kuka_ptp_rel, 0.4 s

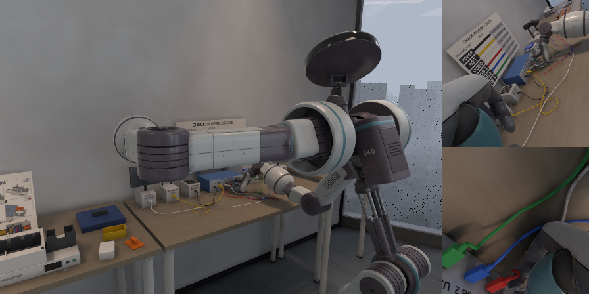R joints 52 1 2 77 40 -77 160, 914 -101 842, 83 55 -13, -34 29 -90, 0, tips 16 46 153, 25 69 156, 9 56 78. L joints 91 93 -70 107 -57 52 129, 594 492 1087, 15 -10 -98, -60 78 -17, 9, tips 24 -38 133, 26 -80 135, 9 -54 93. Torso joints 482. Base. Camera -509 935 1425, 81 -56 -18, -57 -83 0

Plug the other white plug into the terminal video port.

R: PTP_REL {A1 0.48, A2 0.17, A3 -0.24, A4 -0.48, A5 -0.36, A6 -0.32, A7 -0.27}
R: SET_thumb({thumb_x 1.6, thumb_y 8.5, thumb_z -4.2})
R: SET_index({index_x 2.3, index_y -8.0, index_z -4.1})
L: PTP_REL {A1 0.01, A2 -0.02, A3 0.02, A4 0.04, A5 -0.07, A6 0.00, A7 0.08}
